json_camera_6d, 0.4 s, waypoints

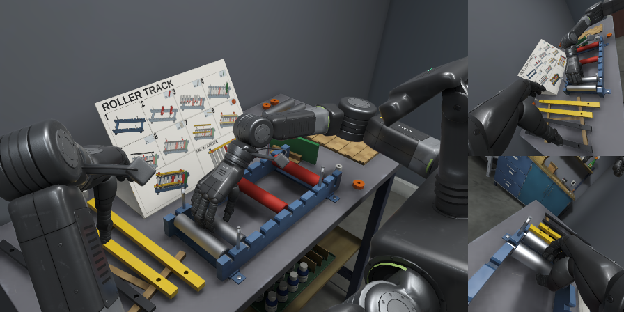R -36 149 905, -10 88 47, -67 29 -68, 35, tips 16 21 124, 21 72 126, 5 70 124, -13 71 122, -28 68 110. L -180 72 613, -1 72 70, -8 70 -71, 96, tips 15 12 123, 21 -106 124, 4 -106 125, -13 -107 122, -28 -104 102. Base. Camera 693, 2 -83 -56
{"right": {"position": [-0.036, 0.149, 0.905], "rotation": [0.733, 0.386, -0.560, -0.673, 0.288, -0.682], "gripper": 0.035, "thumb": [0.016, 0.021, 0.124], "index": [0.021, 0.072, 0.126], "middle": [0.005, 0.070, 0.124], "ring": [-0.013, 0.071, 0.122], "little": [-0.028, 0.068, 0.110]}, "left": {"position": [-0.180, 0.072, 0.613], "rotation": [0.997, 0.064, -0.050, -0.081, 0.695, -0.714], "gripper": 0.096, "thumb": [0.015, 0.012, 0.123], "index": [0.021, -0.106, 0.124], "middle": [0.004, -0.106, 0.125], "ring": [-0.013, -0.107, 0.122], "little": [-0.028, -0.104, 0.102]}, "base": [0.000, 0.000, 0.000]}

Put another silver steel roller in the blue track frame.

{"right": {"position": [-0.036, 0.136, 0.897], "rotation": [0.733, 0.385, -0.561, -0.673, 0.292, -0.680], "gripper": 0.040, "thumb": [0.016, 0.020, 0.124], "index": [0.021, 0.073, 0.126], "middle": [0.005, 0.077, 0.126], "ring": [-0.013, 0.071, 0.122], "little": [-0.028, 0.069, 0.110]}, "left": {"position": [-0.180, 0.072, 0.612], "rotation": [0.997, 0.065, -0.047, -0.079, 0.693, -0.717], "gripper": 0.096, "thumb": [0.015, 0.012, 0.123], "index": [0.021, -0.106, 0.124], "middle": [0.004, -0.106, 0.125], "ring": [-0.013, -0.107, 0.122], "little": [-0.028, -0.104, 0.102]}, "base": [0.000, 0.000, 0.000]}
